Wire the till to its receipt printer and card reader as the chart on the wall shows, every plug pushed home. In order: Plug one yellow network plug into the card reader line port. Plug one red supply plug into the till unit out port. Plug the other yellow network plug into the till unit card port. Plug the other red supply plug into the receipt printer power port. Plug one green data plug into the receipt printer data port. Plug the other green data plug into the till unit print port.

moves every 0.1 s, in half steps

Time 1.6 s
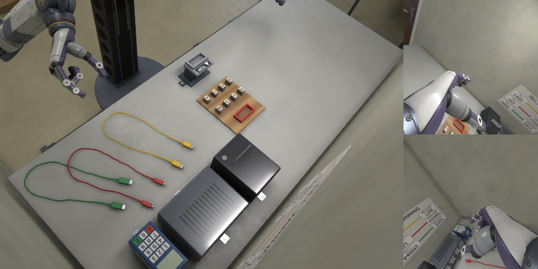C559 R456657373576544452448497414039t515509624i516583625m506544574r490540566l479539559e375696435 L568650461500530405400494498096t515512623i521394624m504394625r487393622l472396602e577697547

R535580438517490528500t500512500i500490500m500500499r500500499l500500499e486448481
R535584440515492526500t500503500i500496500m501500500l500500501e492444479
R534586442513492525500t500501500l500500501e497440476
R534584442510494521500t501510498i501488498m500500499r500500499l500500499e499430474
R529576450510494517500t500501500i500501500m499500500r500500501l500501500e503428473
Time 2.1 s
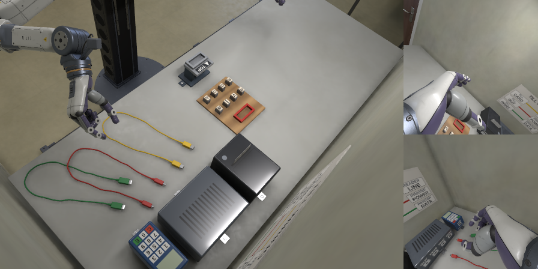C559 R465683356566567466456498410019t516522624i516569625m506544574r490540565l479539559e373680430 L568650461500530405400494498096t515512623i521394624m504394625r487393622l472396602e577697547

R520556464505496509500i499503500r500500501l500501500e506436479
R517544474505498506500m500500501r500500501l500500501e506424481
R511540475503500506500e508382481
R511544471503500508500t500499500e530340479
R516556466505498508500t500499500e559358471
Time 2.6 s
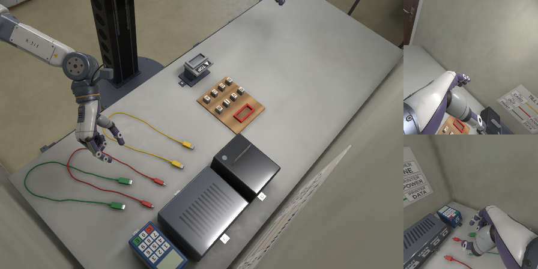C559 R469696348561573470458498409026t515519624i515576625m506544574r490540566l478539560e376652424 L568650461500530405400494498096t515512623i521394624m504394625r487393622l472396602e577697547

R526564465505496508500
R528572459505496509500
R527578455507496511500
R524568459505498509500
R519552470503498506500
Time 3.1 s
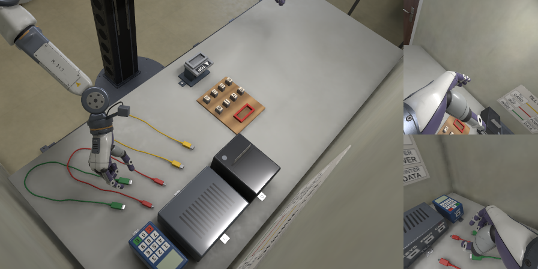C559 R476715338556579476461500408026t515518624i515576625m506544574r490540566l478539560e398638414 L568650461501530405400494498096t515512623i521394624m504394625r487393622l472396602e577697547

R510528483
R501510494500500502500
hold
hold
R507518493
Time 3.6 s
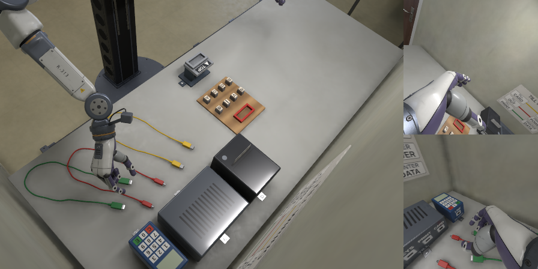C559 R477718336555580476461500408026t515518624i515576625m506544574r490540566l478539560e402638413 L568650461500530405400494498096t515512623i521394624m504394625r487393622l472396602e577697547

R517536486
R524552481
R528554479
R522548483
R517534488e545508491
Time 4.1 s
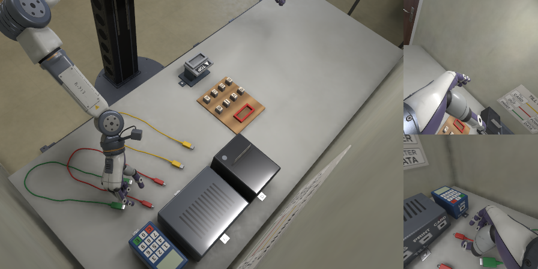C559 R483731331555580477461500408026t515518624i515576625m506544574r490540566l478539560e413644408 L568650461500530405400494498096t515512623i521394624m504394625r487393622l472396602e577697547

R507514493e532494496
R504502498500500500500
hold
hold
hold
hold
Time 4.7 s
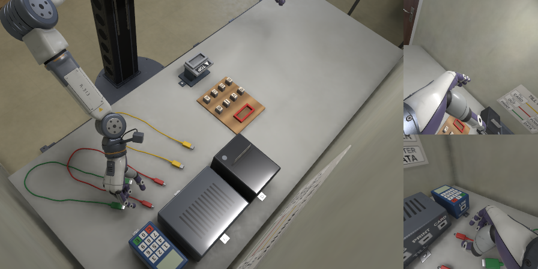C559 R483732331555580477461500408026t515518624i515576625m506544574r490540566l478539560e417643408 L568650461500530405400494498096t515512623i521394624m504394625r487393622l472396602e577697547

R516516496t500505500i500496500e560484497
R521520494e586476498
R515510494t500505500i500496500e555484502
Rt500503500i500496500e516494502
Rt500504499
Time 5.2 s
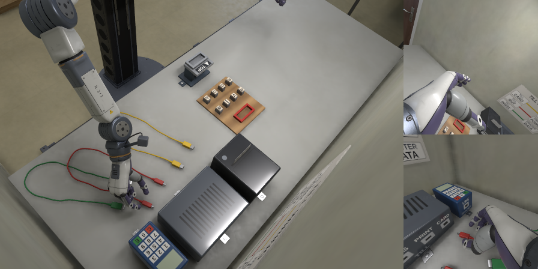C559 R486734330555580477461500408019t515523624i515571625m506544574r490540566l478539560e429640408 L569650461500530405400494498096t515512623i521394624m504394625r487393622l472396602e577697547

Rt501514497i502486497m500500497r500500498l501500498
R498498502t500501500i500499500m500499500r500500499l501500500
R489486511t499495501i499503501m500500501r500501500e464494502
R473470525500500498500t499489502i499510502r500500501l500500501e426488506
R456452537499500494500t500491501i500508501e389490515
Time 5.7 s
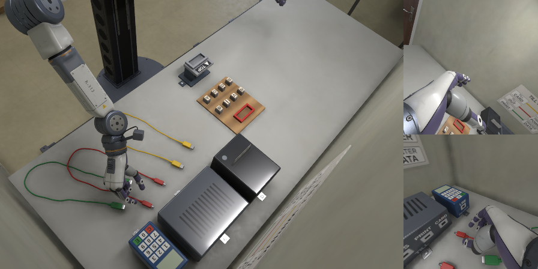C559 R482730333556579476461500408019t515523625i515571626m506544575r490540566l479539560e421639408 L568650461500530405400494498096t515512623i521394624m504394625r487393622l472396602e577697547

R447442546497500492500t500494500i500506500e366500525
R445436550497500492500e367504535
R449440548497498494500e378516542
R456450541500498496500e390536543
R467464532500500496500
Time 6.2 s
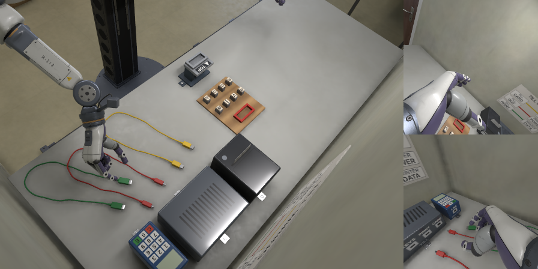C559 R469714345560576475461500408026t515518624i515576626m506544575r490540566l479539560e388642418 L568650461500530405400494498096t515512623i521394624m504394625r487393622l472396602e577697547

R482480518
hold
hold
hold
hold
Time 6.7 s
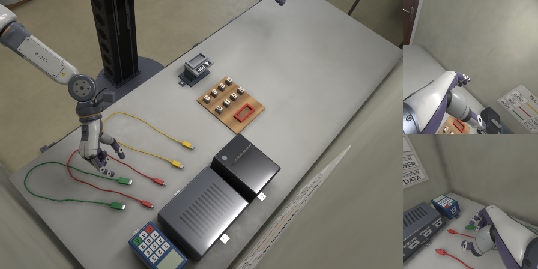C559 R468713347561575475461500408026t515518624i515576626m506544575r490540566l479539560e382645421 L568650461500530405400494498096t515512623i521394624m504394625r487393622l472396602e577697547

R498498498
R493494493498500498500e489516505
R484486486494502499500e477530511
R476480481492504501500e473540513
R469476477492506501500e466556518
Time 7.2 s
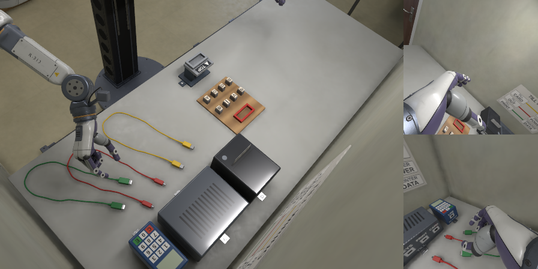C559 R464709343560574470459496409026t515518624i515576626m506544575r490540566l479539560e379651422 L568650461500530405400494498096t515512623i521394624m504394625r487393622l472396602e577697547

R465478476492506499500
R465482476494508499500
R468488480494506501500e482592522
R472494483496506500500e493612523
R481502488500504498500e505618524
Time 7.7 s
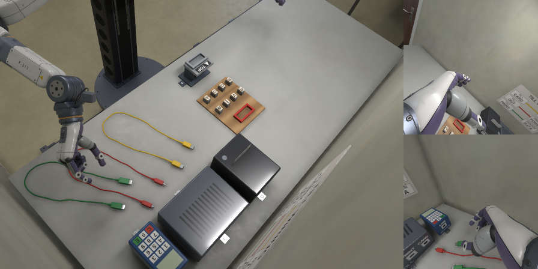C559 R455706338559572464454493411026t515518624i515576626m506544575r490540566l479539560e373674428 L568650461500530405400494498096t515512623i521394624m504394625r487393622l472396602e577697547

R493508493502500500500e522608518
R506514497504498500500e536604514
R516516502506496499500e546594511
R523516505506494497500e551584508
R529512507506492497500e551568506
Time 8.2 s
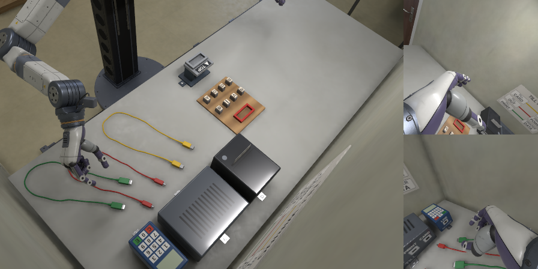C559 R458709338561573469457498410026t515518624i515576626m506544575r490540566l479539560e382700432 L568650461500530405400494498096t515512623i521394624m504394625r487393622l472396602e577697547

R529510507504492498500e547552505
R523506505504494500500e539538504
R517506504502496500500e526524501
Re512510501
hold
